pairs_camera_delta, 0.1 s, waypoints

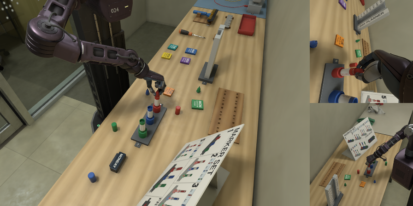R 10 -45 823, 16 87 47, 89 -33 30, 9, tips 13 28 104, 20 50 105, 6 50 105, -9 35 47, -18 36 42. Base. Camera 695, 2 -69 -73

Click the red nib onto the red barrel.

position x=-1 y=+8 z=+9 grip=-9 thumb thumb_x=+1 thumb_y=+11 thumb_z=-3 index index_x=-1 index_y=-6 index_z=-2 middle middle_x=+0 middle_y=-5 middle_z=-2 ring ring_x=+0 ring_y=-1 ring_z=+1 little little_x=+1 little_y=-1 little_z=+1 | base forward=+0 left=+0 turn_left=+0.0
